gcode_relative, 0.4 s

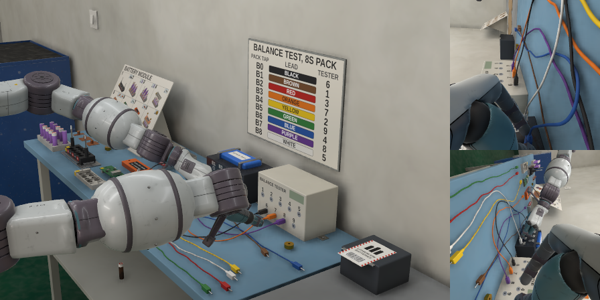R 757 -660 150, 78 4 -62, 2 100 8, 5, tips 21 40 153, 24 77 155, 9 54 93. L 947 -262 39, 81 -7 -58, 1 100 -10, 4, tips 20 -40 153, 25 -74 155, 9 -56 79. Base. Camera -26 -1702 763, 53 78 -32, 83 -56 0

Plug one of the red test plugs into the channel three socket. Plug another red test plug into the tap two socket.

T1 G91 G1 X0.0 Y0.0 Z0.0 A0.0 B0.0 C0.0 S4.9
T2 G91 G1 X0.0 Y0.0 Z0.0 A0.0 B0.0 C0.0 S5.2
T2 M100 (thumb) 0.4 -1.8 0.0
T2 M100 (index) 0.0 2.5 0.0
T2 M100 (middle) 0.0 1.5 7.3
